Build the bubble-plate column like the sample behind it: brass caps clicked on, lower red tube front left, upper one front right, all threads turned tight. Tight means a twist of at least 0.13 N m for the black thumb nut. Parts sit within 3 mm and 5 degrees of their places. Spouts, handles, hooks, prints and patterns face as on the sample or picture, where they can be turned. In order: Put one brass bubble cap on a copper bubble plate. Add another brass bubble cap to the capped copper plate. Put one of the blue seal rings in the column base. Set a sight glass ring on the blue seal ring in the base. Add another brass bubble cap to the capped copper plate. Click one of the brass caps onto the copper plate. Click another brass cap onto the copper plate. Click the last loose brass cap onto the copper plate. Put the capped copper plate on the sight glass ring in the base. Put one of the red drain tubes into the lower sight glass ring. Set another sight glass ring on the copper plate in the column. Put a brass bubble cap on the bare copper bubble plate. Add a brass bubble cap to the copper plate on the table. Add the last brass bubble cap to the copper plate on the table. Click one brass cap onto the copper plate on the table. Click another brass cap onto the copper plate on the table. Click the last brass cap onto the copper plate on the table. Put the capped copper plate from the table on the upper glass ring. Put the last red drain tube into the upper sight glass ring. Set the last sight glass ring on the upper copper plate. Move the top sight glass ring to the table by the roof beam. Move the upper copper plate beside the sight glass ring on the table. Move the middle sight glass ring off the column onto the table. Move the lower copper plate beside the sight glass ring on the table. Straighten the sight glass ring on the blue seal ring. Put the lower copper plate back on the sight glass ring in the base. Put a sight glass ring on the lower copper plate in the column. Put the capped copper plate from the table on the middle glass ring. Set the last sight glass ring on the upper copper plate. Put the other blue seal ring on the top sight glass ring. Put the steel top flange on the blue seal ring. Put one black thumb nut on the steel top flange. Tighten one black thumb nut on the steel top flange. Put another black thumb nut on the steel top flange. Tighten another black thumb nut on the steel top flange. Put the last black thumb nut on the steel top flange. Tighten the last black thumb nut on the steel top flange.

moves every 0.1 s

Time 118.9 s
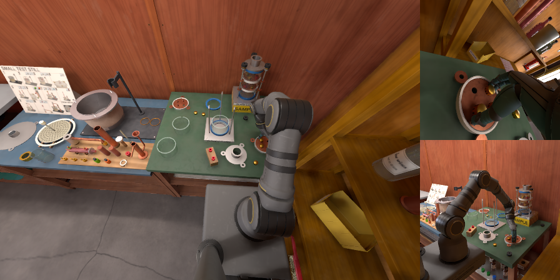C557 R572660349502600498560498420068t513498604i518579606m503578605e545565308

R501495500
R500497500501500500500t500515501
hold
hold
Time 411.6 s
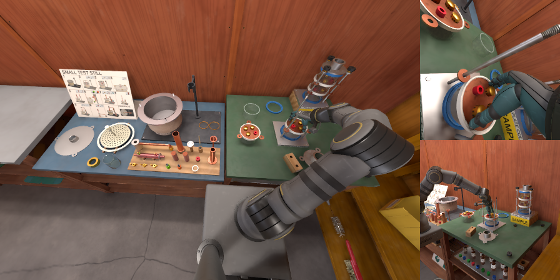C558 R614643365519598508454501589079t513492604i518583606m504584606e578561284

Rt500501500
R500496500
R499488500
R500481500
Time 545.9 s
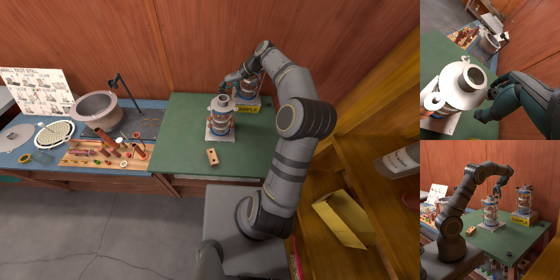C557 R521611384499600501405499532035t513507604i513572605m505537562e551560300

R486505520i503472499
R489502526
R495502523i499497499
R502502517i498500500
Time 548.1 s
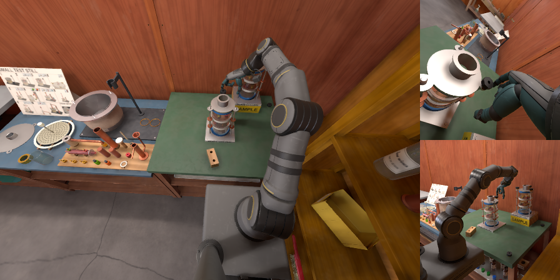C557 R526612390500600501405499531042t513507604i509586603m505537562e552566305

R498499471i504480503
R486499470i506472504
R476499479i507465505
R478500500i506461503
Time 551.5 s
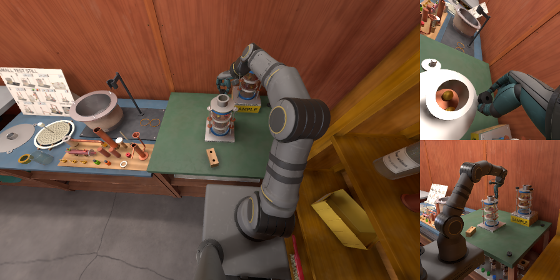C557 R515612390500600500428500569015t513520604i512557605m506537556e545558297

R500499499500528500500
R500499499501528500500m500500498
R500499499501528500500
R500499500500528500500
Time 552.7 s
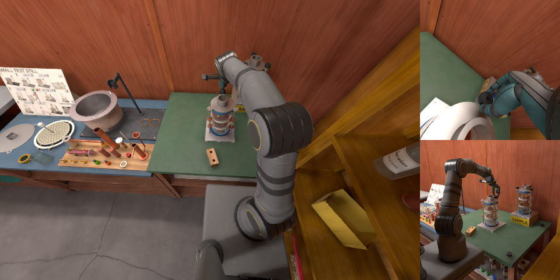C557 R515612390499600500523500597014t509521604i513557605m506537553e530554288

Rt507517495m500501499
hold
hold
Rt506513497i502486496
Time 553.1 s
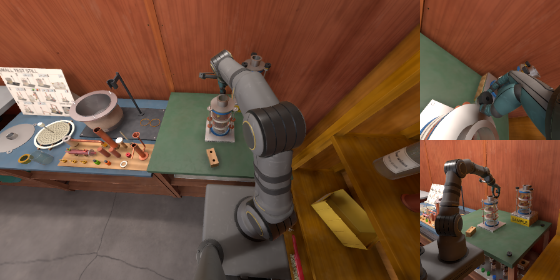C557 R515612390500600500531500595014t509521604i513557605m506538552e529555289

Rt502505499i501495499
Rt499500500i500501500
Rt499499500i499501500
Rt500498500i500502500
Rt500498500i500502500
Rt501495500i500505500m500499502
Rt502496500m500499505
Rt503497500i499503500
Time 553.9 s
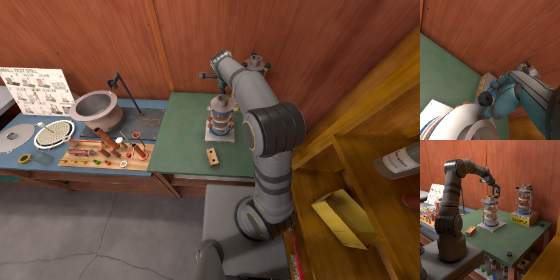C557 R515612390500600500531500595021t509516604i513562605m506537553e529555289

Rm500500505
R501499500500499500500t502500500m500500505
R501499500500493500500
R501499500500487501500m500500503
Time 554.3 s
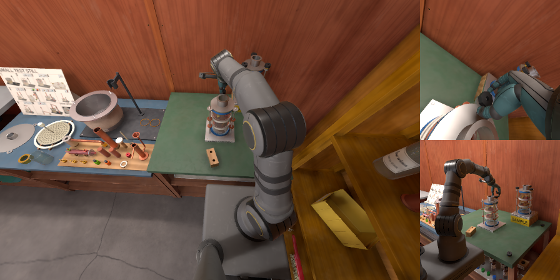C557 R515612390501600500529500596023t512515604i513564605m506537561e529554289

R501500500500481501500
R501500500500479500500
R501500500500478500500
R501499500500478500500
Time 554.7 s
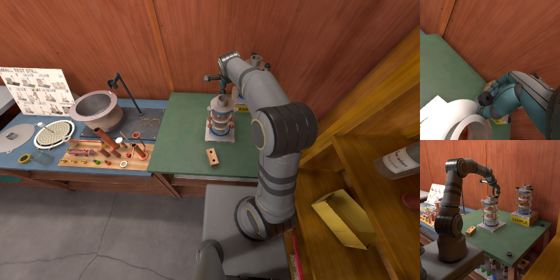C557 R515612390500600500508500600023t512515604i513564605m506537562e533553288

R501499500500477501500
R501500500500477500500t500499500
R501500500500477500500
R501500500500478500500
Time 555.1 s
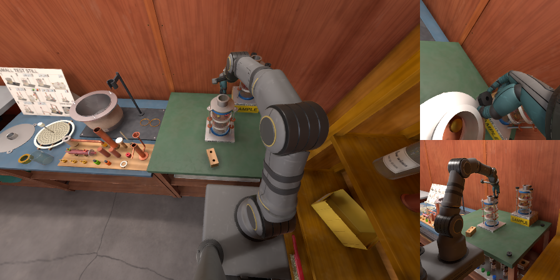C557 R515612390500600500477500597023t512515604i513564605m506537562e537553289

R501499500500478500500
R501499500500478501500
R501500500500477501500
R501500500500477500500
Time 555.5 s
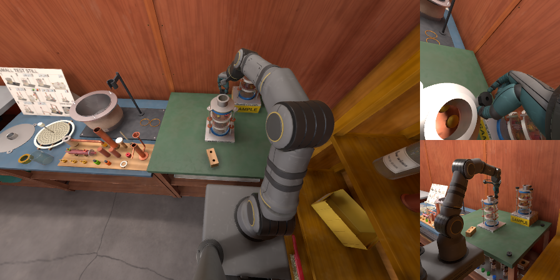C557 R515612390500600500452500588023t512514604i513564605m506537562e541554292

R501500500500477500500
R500500500500478500500
R501500501500478500500
R501500500500478500500
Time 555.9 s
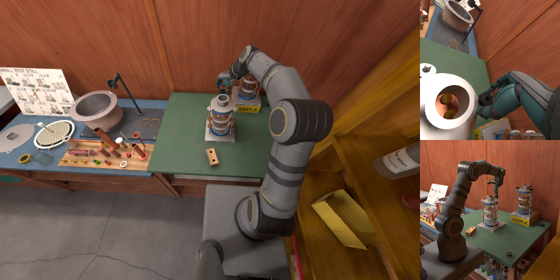C557 R515612390500600500430500571023t512514604i513564605m506537562e545557296

R501500500500477500500
R501500500500478500500
R500500500500481500500
R501500500500484500500
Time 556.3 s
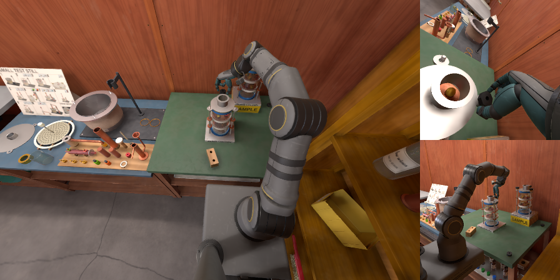C557 R515612390500600500413500550023t512514604i513564605m506537562e547562302

R500499500
hold
hold
hold
Rt500503500i500497500
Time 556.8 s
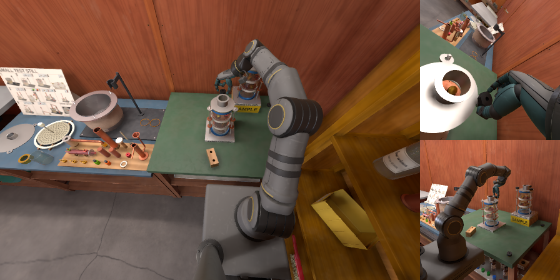C557 R515612390500600500410500543023t512514604i513564605m506537562e548563304

Rt500505500i500495500
Ri500495500
Rt500504500i500495500
Rt500501500i500495500
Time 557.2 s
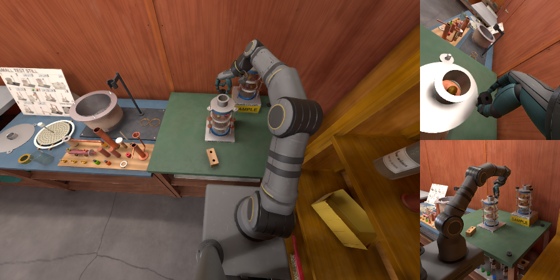C557 R515612390500600500410500543017t513518604i513559605m506537562e548563304

Rt500499500i500495500
Rt500503499i500496499
Rt501512498i502490497m500500498
Rt502519495i503484494m500500497
Rt502519495i503483494
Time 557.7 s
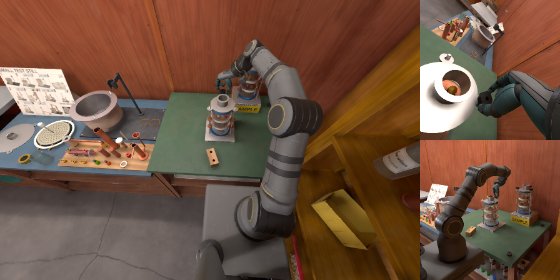C557 R515612390500600500410500543014t513520604i513556605m506537560e548563304

Rt502519495i502482494m500500497
hold
Rm500500497
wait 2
R501499500500508500500m500500498
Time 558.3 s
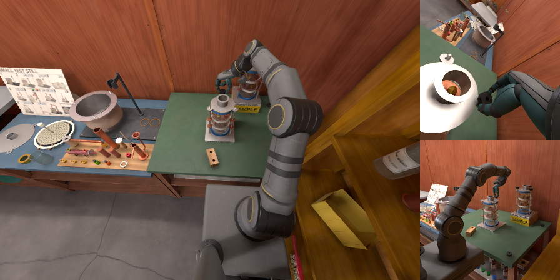C557 R515612390500600500410500543014t512520604i512556605m506537556e548563304

R501499500500517500500
R501499500500525500500
R501500500500527501500m500501498
R501499500500527501500
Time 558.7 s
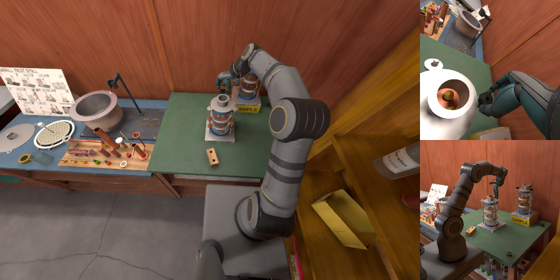C557 R515612390500600500423500563014t510520604i513556605m506537554e546559298

R501499500500526500500
R501499501500526500500t507519495
R502499501500526500500
R502499501500521500500
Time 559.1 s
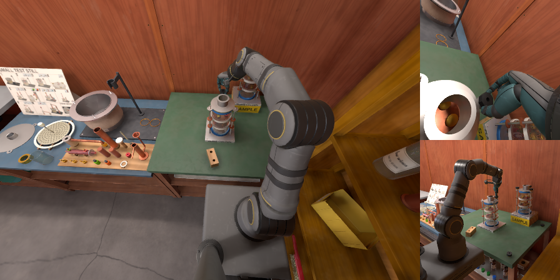C557 R515612390500600500446500584014t505520604i514556605m506538553e543555293

R501500500500499500500t513519495
hold
Rt516519495
hold
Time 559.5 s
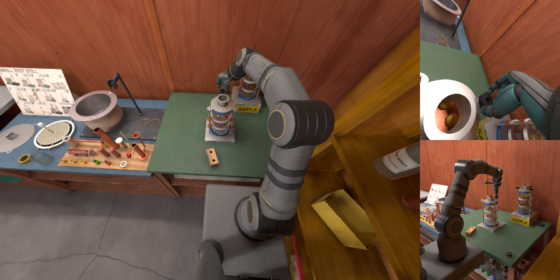C557 R515612390500600500445500583014t506520604i514555605m506538553e542555293

hold
Rt513518495i501485495
Rt506508499i500493498
Rt500499500i500501500
Rt500499500
Rt501498500i500501500
Rt501498500i500502500
Rt501496500i500503500
Rt503495500i499506500m500499504
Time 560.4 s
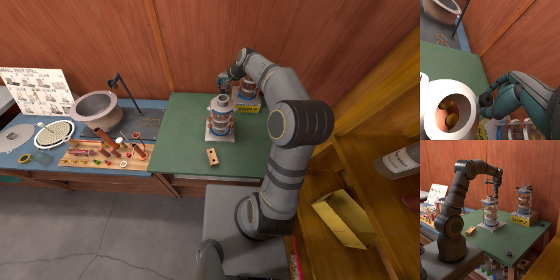C557 R515612390500600500445500584019t506517604i514559605m506538553e542555293

Rt505497501i499506500m500500505
Rt505499501i499503500
Rm499500505
R501495500t503501500
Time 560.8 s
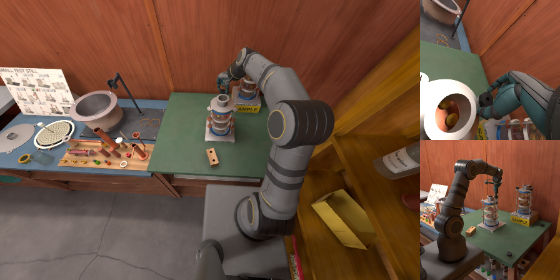C557 R515612390500600500445500584025t511514605i513564605m506538558e542555293

R502488500m500499504
R502484500
R502485500
R502490500
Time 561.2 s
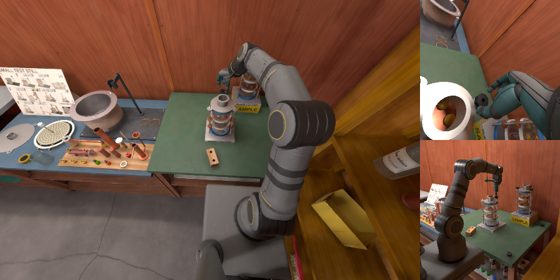C557 R515609390500600500445500584023t513515604i513564605m505537562e542555292

hold
R501498501
hold
hold
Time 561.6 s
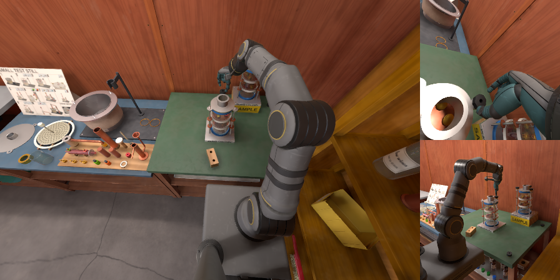C557 R515607390500600500445500584023t513515604i513564605m506537562e542555292

R501492499t500499500i500501500
R504486497t500493500i500507500
R511485491t500490500i500510500
R521492483
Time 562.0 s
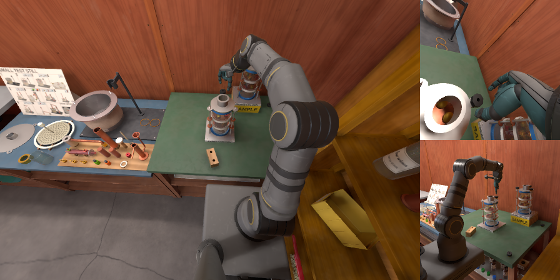C557 R517603389500600500445500584031t513510605i513570605m506537562e543554291

R531501471
R539508463500501500500
R543515458
R544519456
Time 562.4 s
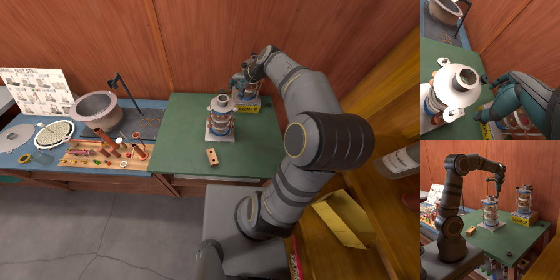C557 R529605378500600501446499584038t513505604i513574605m506537562e545549279

R543522455
R543523455
R542524456499499500500
R542525456
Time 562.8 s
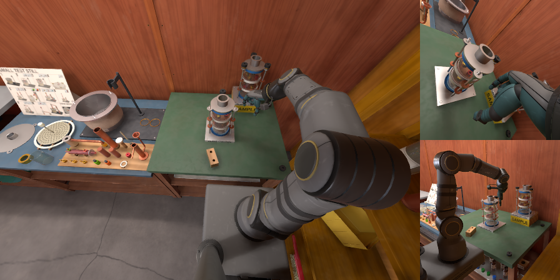C557 R546614360499600501445499584038t513505604i513574605m506537562e544547267

R541525457
R540526456499499500500
R540527457
R540529457499498499500
